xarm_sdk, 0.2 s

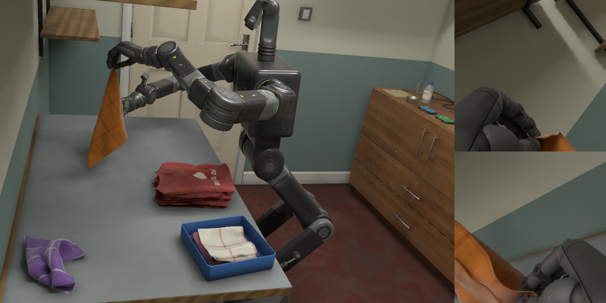R 517 -58 144, 5 95 -32, 100 -3 8, 0, tips 15 40 125, 22 50 126, 5 50 125, -13 47 122, -28 49 109. L 532 28 361, 52 -39 -76, -60 46 -66, 0, tips 14 -48 124, 20 -58 124, 4 -57 126, -13 -52 122, -28 -54 109. Base. Camera 586 1617 784, -26 -88 -40, -96 23 13
right.set_servo_cartesian([516.9, -57.7, 144.2, 166.2, -71.0, 101.6])
right.set_gripper_position(0)
right.move_thumb(15.1, 40.3, 125.3)
right.move_index(22.4, 50.2, 125.7)
right.move_middle(4.6, 50.3, 125.5)
right.move_ring(-12.5, 47.1, 121.8)
right.move_little(-27.9, 48.7, 109.4)
left.set_servo_cartesian([531.9, 28.1, 360.9, -139.1, 0.5, -127.3])
left.set_gripper_position(0)
left.move_thumb(14.1, -47.9, 123.6)
left.move_index(20.5, -58.0, 124.3)
left.move_middle(3.8, -57.0, 125.9)
left.move_ring(-12.8, -52.5, 121.9)
left.move_little(-27.9, -54.4, 109.4)
base.move(0.0, 0.0, 0.0)

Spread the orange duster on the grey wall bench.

right.set_servo_cartesian([525.6, -76.1, 152.6, 166.2, -65.5, 101.1])
right.move_thumb(17.6, 64.1, 115.6)
right.move_index(19.5, 36.5, 119.8)
right.move_middle(4.9, 44.5, 122.5)
right.move_little(-27.7, 49.4, 109.4)
left.set_servo_cartesian([540.0, 27.9, 358.5, -140.5, 0.2, -128.3])
left.move_thumb(17.0, -63.9, 116.6)
left.move_index(20.1, -51.0, 121.8)
left.move_middle(4.5, -50.7, 122.8)
left.move_ring(-12.8, -53.2, 121.9)
